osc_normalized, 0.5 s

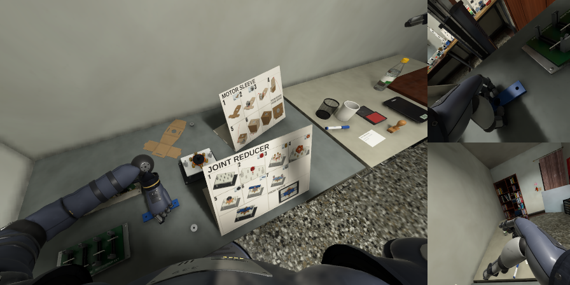R 470 -467 584, 91 -5 -40, 8 -95 31, 96, tips 15 -12 123, 21 106 124, 4 106 125, -13 107 122, -28 104 102. L 304 195 -3, 0 0 -100, 92 39 0, 15, tips 17 -25 106, 17 -66 108, 6 -44 71, -10 -40 64, -21 -39 56. Base. Camera 125 -5 654, 62 -4 -79, -6 -100 0

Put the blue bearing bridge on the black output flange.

[0.000, 0.000, 0.000, 0.000, 0.000, 0.000, -1.00, 0.000, 0.000, 0.000, 0.000, 0.000, 0.000, 0.000, 0.000, 0.000, 0.000, 0.000, 0.000, 0.000, 0.000, 0.000, 0.134, -0.109, 0.325, -0.052, 0.134, -0.013, 1.00, 0.003, -0.009, -0.001, 0.007, 0.008, -0.002, 0.000, 0.000, -0.024, 0.001, 0.001, -0.023, 0.001, -0.007, -0.016, 0.000, 0.000, 0.000]
